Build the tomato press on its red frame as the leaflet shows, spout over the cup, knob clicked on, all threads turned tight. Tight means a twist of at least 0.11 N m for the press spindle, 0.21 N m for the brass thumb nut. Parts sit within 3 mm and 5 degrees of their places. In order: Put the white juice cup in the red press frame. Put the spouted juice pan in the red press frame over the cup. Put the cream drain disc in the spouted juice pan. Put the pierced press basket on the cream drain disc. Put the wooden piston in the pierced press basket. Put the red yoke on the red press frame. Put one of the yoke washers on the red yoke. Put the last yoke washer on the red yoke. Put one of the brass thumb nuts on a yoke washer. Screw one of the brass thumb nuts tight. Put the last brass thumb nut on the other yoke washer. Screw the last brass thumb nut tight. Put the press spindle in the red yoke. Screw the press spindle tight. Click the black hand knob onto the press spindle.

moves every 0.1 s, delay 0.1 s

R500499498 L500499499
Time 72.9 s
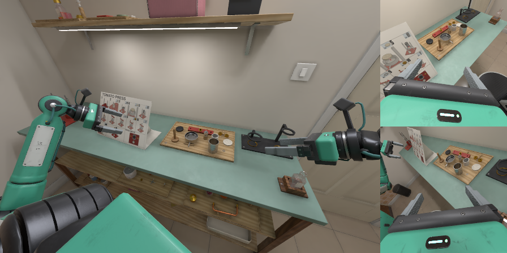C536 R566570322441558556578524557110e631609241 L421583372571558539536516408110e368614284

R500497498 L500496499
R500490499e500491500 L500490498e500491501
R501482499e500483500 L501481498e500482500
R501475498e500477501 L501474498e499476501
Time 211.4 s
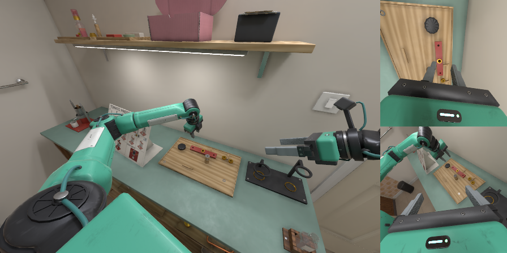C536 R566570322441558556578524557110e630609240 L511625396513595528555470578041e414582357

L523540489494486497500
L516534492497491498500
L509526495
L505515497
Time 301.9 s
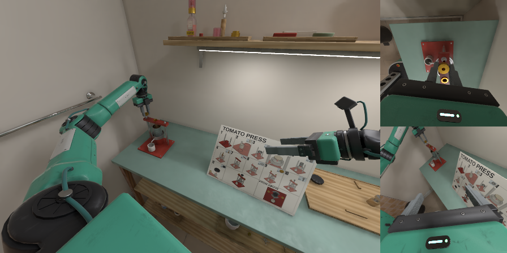C536 R566569322441558556578525557110e631609240 L427608433500600500560500580027e394574347

L497500501
L497500500
L498501499
L499502499
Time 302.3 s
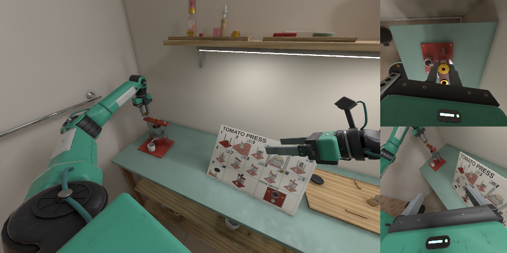C536 R566569322441558556578524557110e631609240 L426609434500600500560500580027e394574347

L500502499
L500503499
L500504498
L500504498
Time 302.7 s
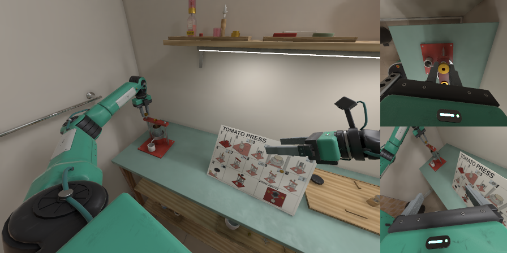C536 R566569322441558556578524557110e631609240 L426611434500600500560500580027e394575347

L500497499
hold
hold
hold
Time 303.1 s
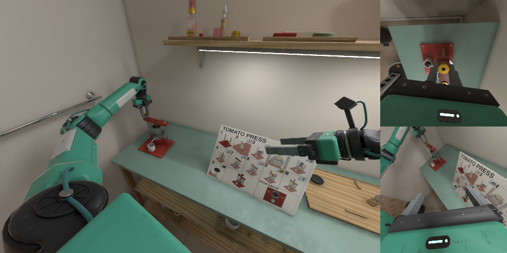C536 R566569322441558556578525557110e631609240 L426611434500600500560500580027e394574347

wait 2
L500499498
L501501498
L501503498
L500504498
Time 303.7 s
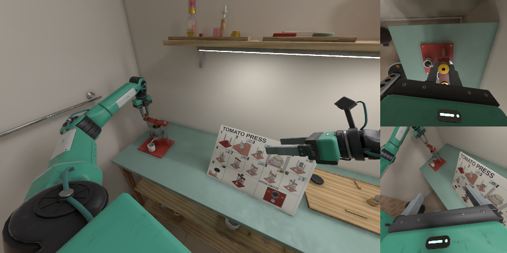C536 R566569322441558556578524557110e631609240 L426612434500600500560500580027e394575347

L500503498
hold
hold
L500499499499522500500
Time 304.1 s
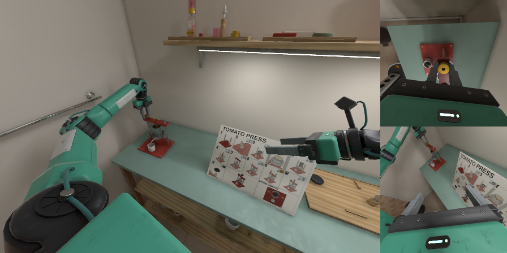C536 R566569322441558556578525557110e631609240 L426613434500600500560500580027e394575347

L500499499499545500500
L500499499500555500500
L500499498500556500500
L500499498500556500500
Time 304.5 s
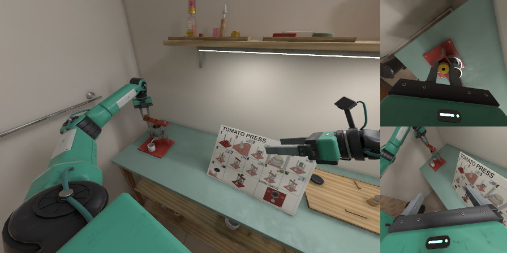C536 R566569322441558556578525557110e630609240 L426613434500600499598500521027e394574347

L500499498500556500500
L500499498500555500500
L500499498500555500500
L499499498500556500500
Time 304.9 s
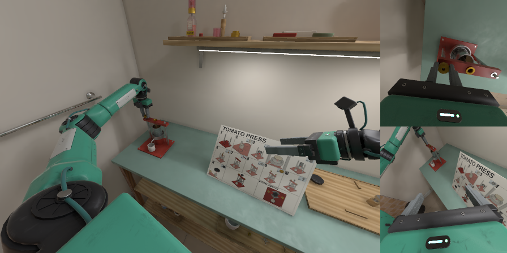C536 R566569322441558556578525557110e630609240 L426613434500600499583500444027e394573347

L499499499500556500500
L499499499500556500500
L499499499500556500500
L499499499500555500500
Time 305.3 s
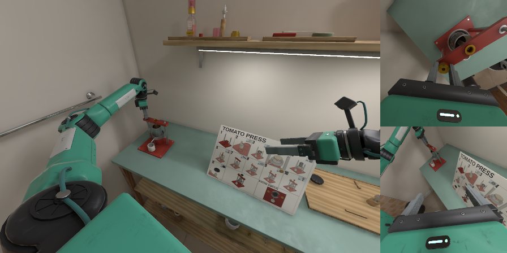C536 R566569322441558556578524557110e630609241 L426613434499600499515500401027e393573347

L499499499500555500500
L499499499500556500500
L499499499500556500500
L499499499500555500500
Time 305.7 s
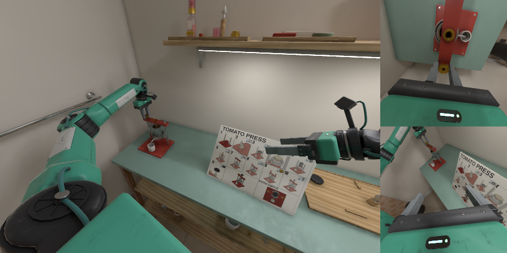C536 R566569322441558556578524557110e630609241 L426613434499600500439499421027e393572347

L499499499500551500510
L499499499500533500507
L500499499500513500500
hold
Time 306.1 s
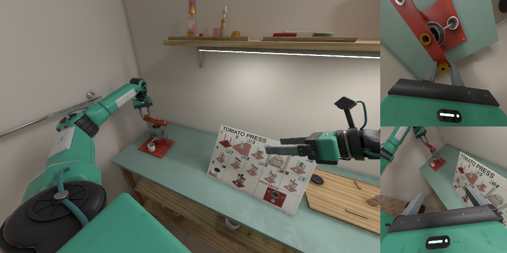C536 R566569322441558556578524557110e631609240 L426613434499600500408499460034e393572347

L501498498500496500500
L501498498500476500500
L500499498500455500500
L500499499500445500500
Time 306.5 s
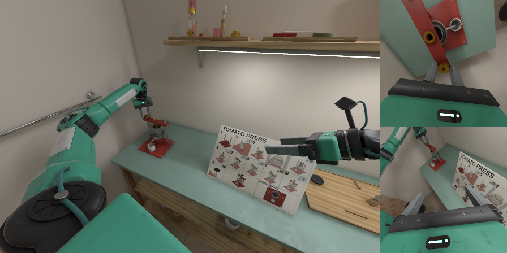C536 R566569322441558556578524557110e631609240 L426613434499600500426499432034e393572347

L500498499500443500500
L501498498500443500500
L501498498501443500500
L500498498501443500500
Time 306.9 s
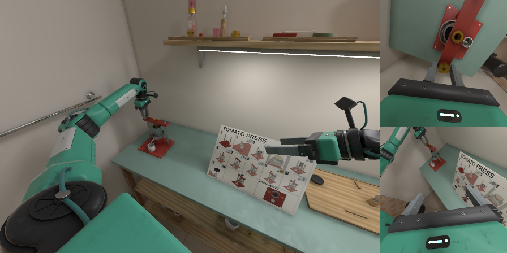C536 R566569322441558556578525557110e631609240 L426613434500600500500500400034e393573347

L500499498500443500500
L500499498500442500500
L501499499500443500500
L500498499500443500500
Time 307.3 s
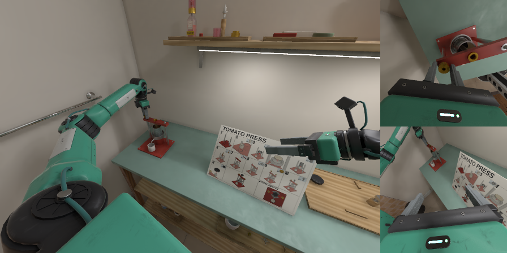C536 R566569322441558556578524557110e631609240 L426613434500600500575500433034e394574347

L500498499500443500500
L500498498500442501500
L501499498500443501500
L501499498500443500500
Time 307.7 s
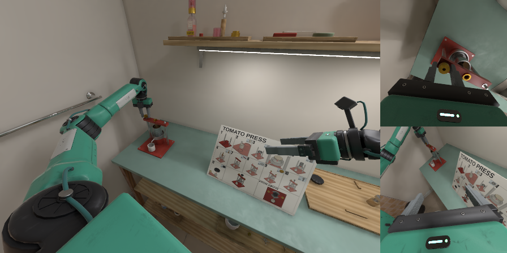C536 R566569322441558556578524557110e631609240 L426613434499600499599501511034e394575347

L500498498501443500500
L499498498500442500500
L500498499500442500500
L500499499500443500500
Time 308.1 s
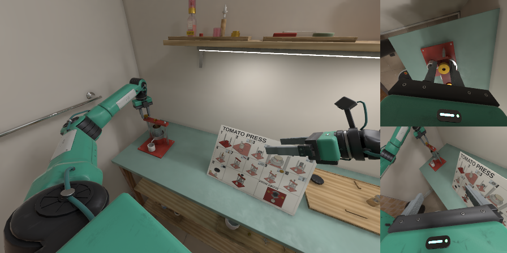C536 R566569322441558556578524557110e631609240 L426613434500600500558500581034e395576347

L501499498500443501500
L501498498500443500500
L501498498500447500500
L500499498500466500500
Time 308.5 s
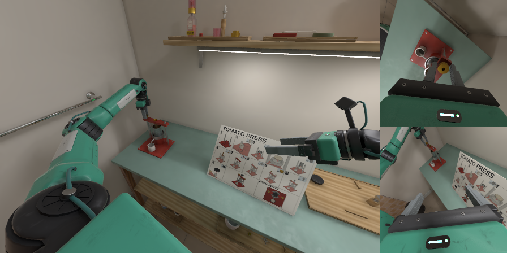C536 R566569322441558556578525557110e631609240 L426613433500600500481500598034e395577347

L500499499500487500500
hold
hold
L500499498500500500481
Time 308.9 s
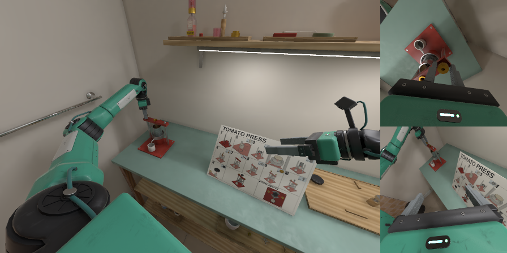C536 R566569322441558556578525557110e631609240 L426613434500600500470500595034e395577347

hold
hold
hold
L500498499501504501500
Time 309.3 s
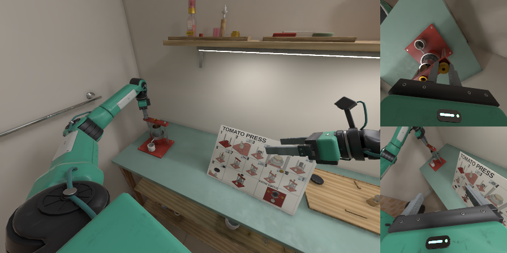C536 R566569322441558556578525557110e630609241 L426613434500600499469501595025e395577347

L500498499501523501500
L500498499500544500500
L500499499500555500500
L500499499500557500500
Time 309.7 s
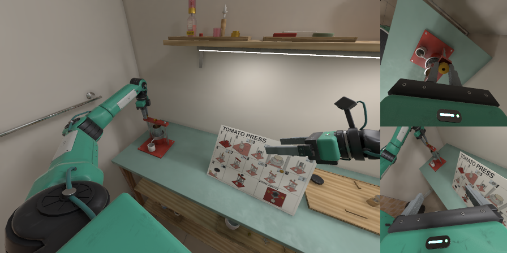C536 R566569322441558556578524557110e630609241 L426613434499600499522501598025e395576347

L500498499500557500500
L500498499500557500500
L500498499500557500500
L500498499500558500500
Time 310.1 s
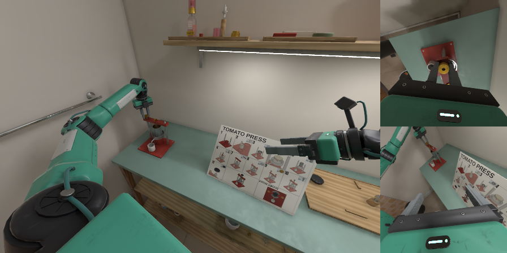C536 R566569322441558556578524557110e631609241 L426613434499600500587501549025e394575347

L499499499500558500500
L499499499500557500500
L499499499500557500500
L500499499500557500500
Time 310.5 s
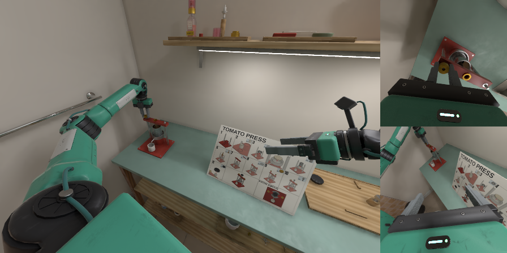C536 R566569322441558556578525557110e630609241 L426613434500600500595500468025e394574347

L500499499500557500500
L500499499500557500500
L499499499500557500500
L499499499500557500500
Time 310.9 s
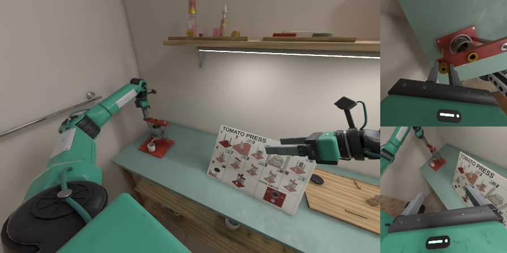C536 R566569322441558556578524557110e630609241 L426613434500600500540500408025e393573347

L499499499500557500500
L499499499500557500500
L499499499500557500500
L499499499500557500500
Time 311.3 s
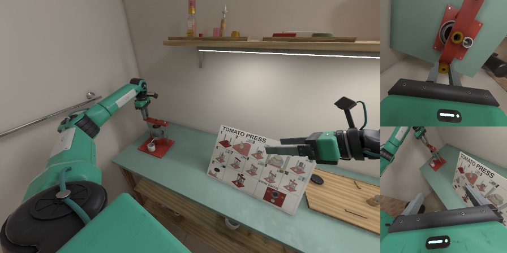C536 R566569322441558556578525557110e630609241 L426613434500600500459500409025e393573347

L499499499500558500500
L499499499500554500510
L499499499500534500509
hold
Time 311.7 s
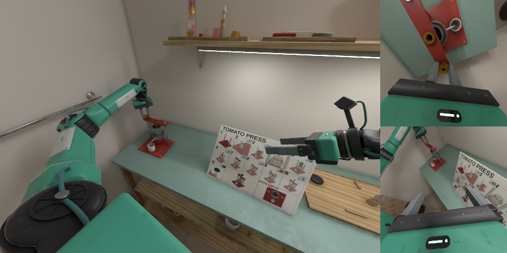C536 R566569322441558556578524557110e630609241 L426613434500600500410500457025e393572347

hold
hold
L501498498500500500500
L501498498500496500500
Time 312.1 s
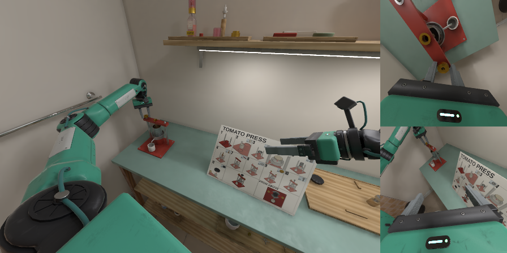C536 R566569322441558556578524557110e631609240 L426613434500600500409500459034e393572347

L501498498500477500500
L500498498500456501500
L500499498500445501500
L500499499500443500500
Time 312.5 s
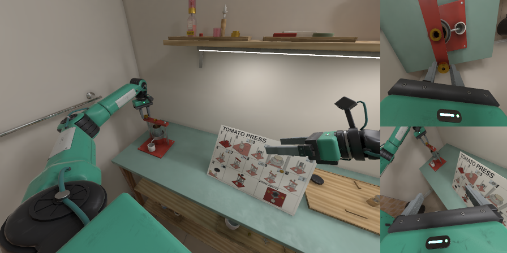C536 R566569322441558556578524557110e631609240 L426613433499600499443499418034e393573347

L501498499501443500500
L501498498501442500500
L501499498500442500500
L500499498500443500500
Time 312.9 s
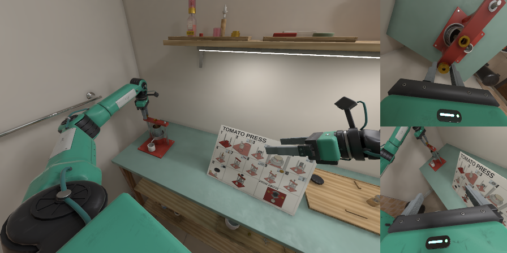C536 R566569322441558556578524557110e631609240 L426613434500600500523500403034e394573347

L500498499500443500500
L500498499501443500500
L500498498501443500500
L500499498500443500500
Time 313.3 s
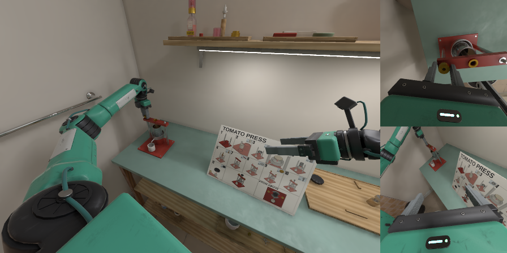C536 R566569322441558556578525557110e631609240 L426613434500600500587500451034e394574347

L500499498500442500500
L501498499500442500500e503499502
L500498499500443500500
L500498498500443500500
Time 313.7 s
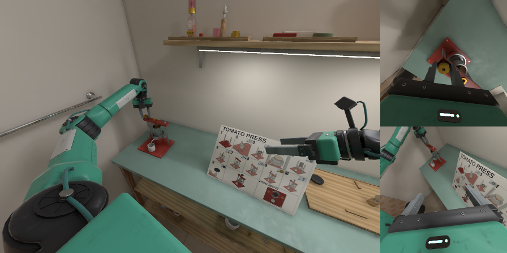C536 R566569322441558556578525557110e631609240 L426613434500600500595500533034e394574347

L500499498500443501500
L501498499500443501500
L501498499500443500500
L500499498500442500500
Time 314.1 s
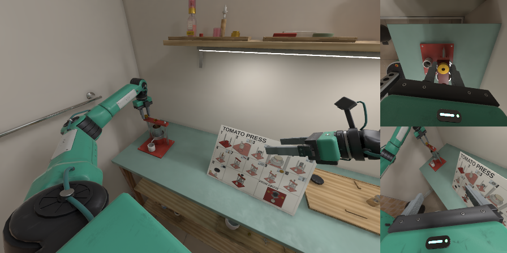C536 R566569322441558556578525557110e631609240 L426613434500600500539501592034e395575347

L499499498500442500500
L500499498500447500500
L501498498500466500500
L501498498
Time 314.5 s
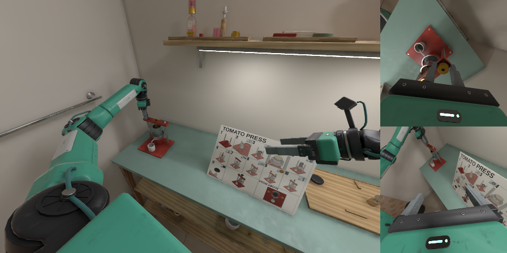C536 R566569322441558556578524557110e631609240 L426613434500600499470500595034e395576347

hold
hold
L500499499500500500481
hold
hold
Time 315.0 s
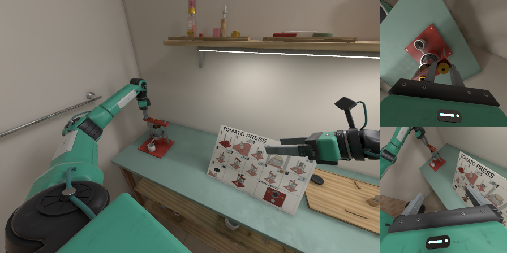C536 R566569322441558556578524557110e631609240 L426613433500600499468501595025e395576347

L500498499
L500498499501512500500
L500498499501535500500
L500498499501552500500
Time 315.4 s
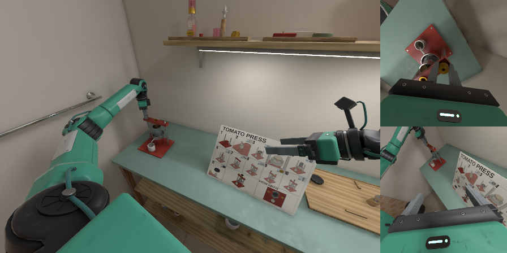C536 R566569322441558556578525557110e631609240 L426613433500600499481501598025e395576347

L500498499501557500500
L500498499500557500500
L500498499500557500500
L500498498501557500500
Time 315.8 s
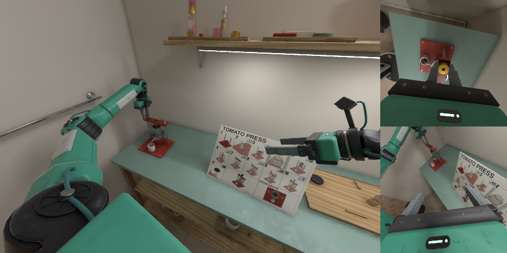C536 R566569322441558556578524557110e631609240 L426613434499600499559501581025e394575347

L500498498500557499500
L500498498500557499500
L500498498500557500500
L500498498500558500500
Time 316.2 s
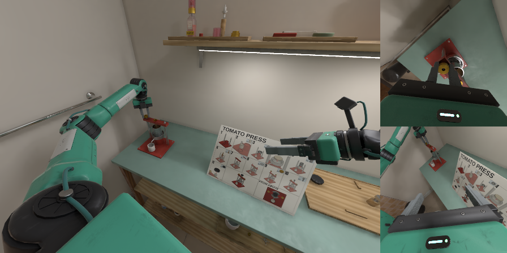C536 R566569322441558556578525557110e630609240 L426613434499600500599501511025e394574347

L500498498500558500500
L500498498500557500500
L499498498500557500500
L499498498500557500500
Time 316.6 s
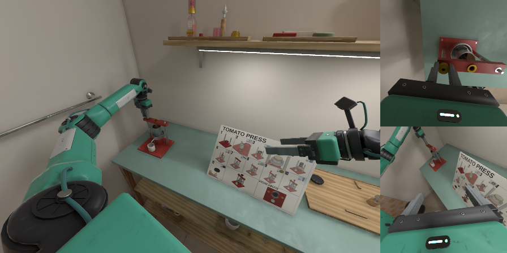C536 R566569322441558556578525557110e630609240 L426613434499600500574500433025e393573347

L499499498500557500500
L499499498500557500500
L499499498499558500500
L499499499499558500500
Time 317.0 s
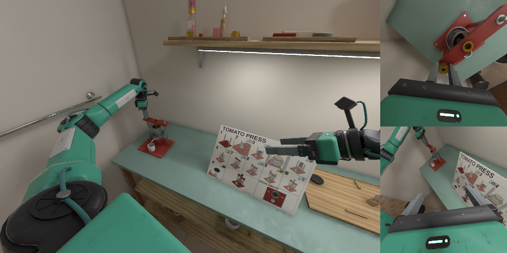C536 R566569322441558556578525557110e630609240 L426614433500600500500500400025e393573347

L499499499500557500500
L499499499500557500500
L499499499500557500500
L499499499500545500510
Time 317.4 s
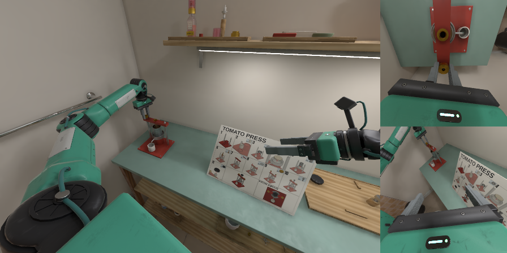C536 R566569322441558556578525557110e630609241 L426614434500600500425500433025e393572347

L499498499500522501509
L499498499500506500500
hold
L501499498500487500500
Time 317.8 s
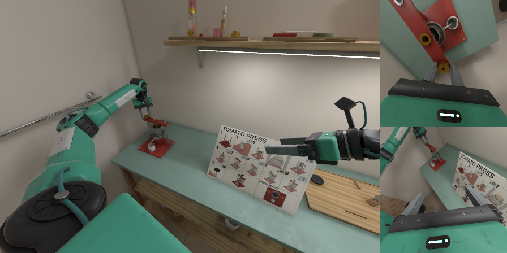C536 R566569322441558556578525557110e631609240 L426614434500600500409500459034e393572347

L501499498500465501500
L501499499500449500500
L500498499500443500500
L500498498500443500500
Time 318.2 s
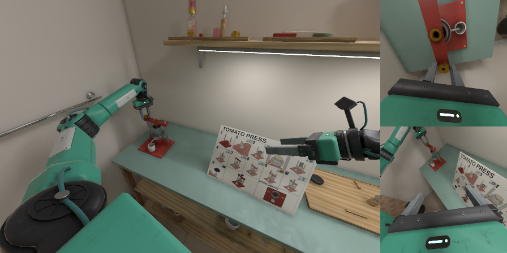C536 R566569322441558556578524557110e631609240 L426614434500600500443500418034e393572347

L500498498500443500500
L500498498500443500500
L501499498500442500500
L501499499500442501500
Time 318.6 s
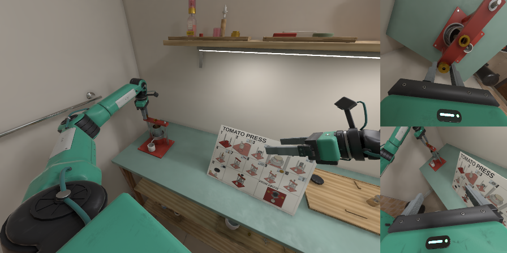C536 R566569322441558556578524557110e631609240 L426613434500600499522499403034e394573347

L501499499501443501500
L500498499501443500500
L499498498501443500500
L500498498500443500500
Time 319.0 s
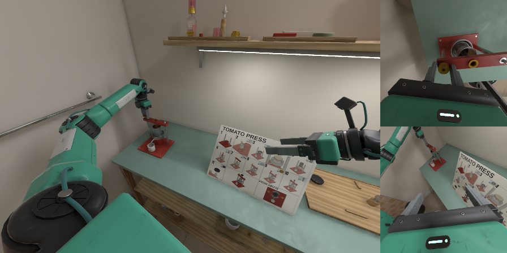C536 R566569322441558556578525557110e631609240 L426613434500600500587500452034e394574347

L501499498500443500500
L501499499500442500500
L500498499500442500500
L500498498500443500500
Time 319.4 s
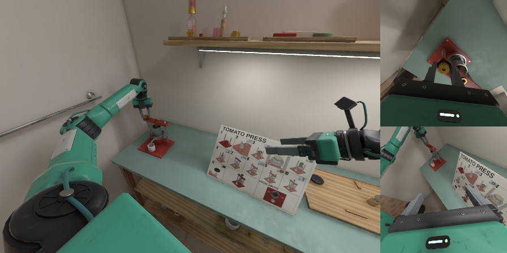C536 R566569322441558556578525557110e631609240 L426614434500600500594500533034e394575347

L500499498500443500500
L500499498500443501500
L500498498500443501500
L501498498500443500500
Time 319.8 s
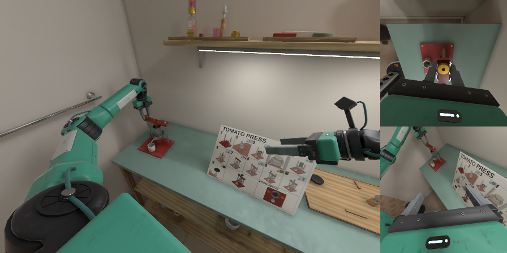C536 R566569322441558556578524557110e631609240 L426614434499600499539501592034e395576347

L500498499500442500500
L500499499500455500500
L501499498500478500500
L501499498500494500500
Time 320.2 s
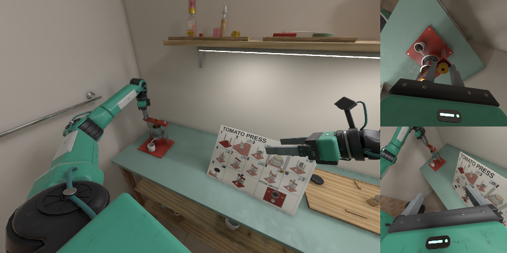C536 R566569322441558556578524557110e631609240 L426614434500600499470500595034e395577347

hold
hold
L500498498501500500481
hold
